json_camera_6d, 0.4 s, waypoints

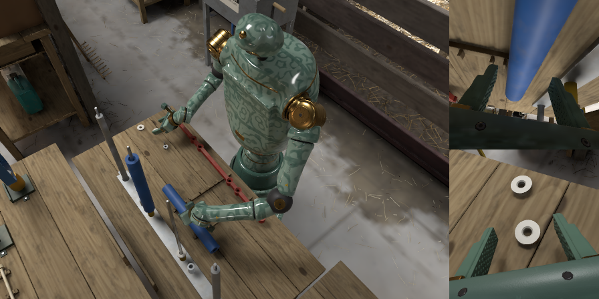R -345 -119 1807, -74 22 63, 25 -78 57, 70. L -157 264 1490, -36 10 93, -80 48 -36, 64. Base. Camera 1443, 1 -59 -81
{"right": {"position": [-0.345, -0.119, 1.807], "rotation": [-0.617, -0.588, -0.524, 0.255, -0.779, 0.573], "gripper": 0.070}, "left": {"position": [-0.157, 0.264, 1.490], "rotation": [0.484, 0.870, 0.095, -0.799, 0.483, -0.358], "gripper": 0.064}, "base": [0.000, 0.000, 0.000]}

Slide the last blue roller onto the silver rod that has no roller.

{"right": {"position": [-0.345, -0.119, 1.807], "rotation": [-0.617, -0.587, -0.524, 0.255, -0.779, 0.573], "gripper": 0.070}, "left": {"position": [-0.159, 0.294, 1.533], "rotation": [0.486, 0.869, 0.093, -0.799, 0.485, -0.355], "gripper": 0.064}, "base": [0.000, 0.000, 0.000]}
